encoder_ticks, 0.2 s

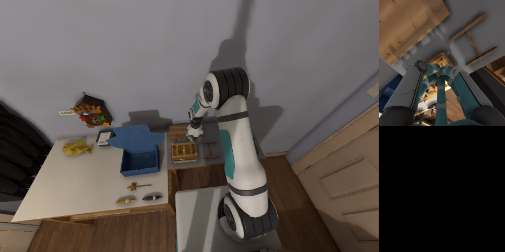R joints -9 42 108 0 29 -170, 553 81 1004, 0 0 -100, -100 1 0, 8, tips 0 -19 147, 7 -6 146, 5 6 148, -7 6 147, -18 -4 147. Torso joints 889. Base. Camera 18 179 1829, 62 -7 -78, -11 -99 0
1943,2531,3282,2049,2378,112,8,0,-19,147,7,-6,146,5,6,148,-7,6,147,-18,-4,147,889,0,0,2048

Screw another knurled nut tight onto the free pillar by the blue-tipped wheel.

1967,2541,3280,2049,2353,174,0,0,-12,144,0,0,142,-2,-4,142,1,-1,141,-9,-5,143,889,0,0,2048
